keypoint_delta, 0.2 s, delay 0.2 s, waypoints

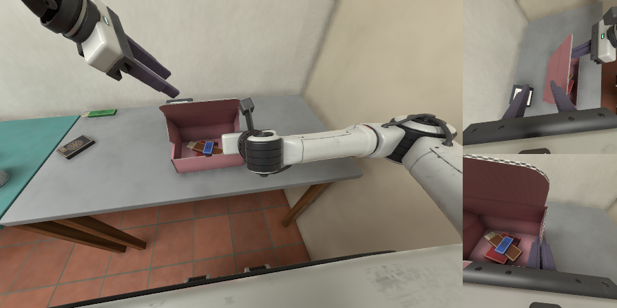R 25 357 382, -12 58 81, 99 1 14, 2. L -157 183 384, 38 78 50, 43 33 -84, 54. Base. Camera 465, 0 77 64, 100 0 0

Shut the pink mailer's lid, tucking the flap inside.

R499501501505499501496499499 L552506514497509466535507478
